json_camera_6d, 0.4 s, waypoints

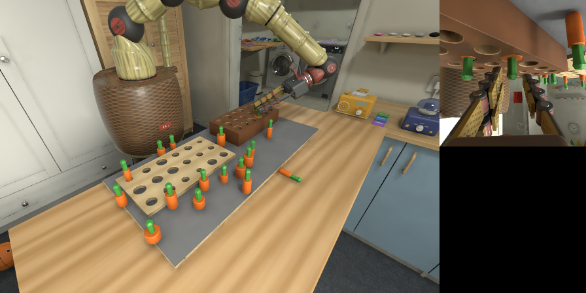R 171 -163 805, -85 49 20, 13 56 -82, 29. Camera 419, -2 -83 -55
{"arm": {"position": [0.171, -0.163, 0.805], "rotation": [0.518, 0.667, 0.535, 0.128, 0.558, -0.820], "gripper": 0.029}}

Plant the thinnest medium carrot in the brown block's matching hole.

{"arm": {"position": [0.175, -0.187, 0.770], "rotation": [0.591, 0.539, 0.600, 0.315, 0.531, -0.787], "gripper": 0.029}}
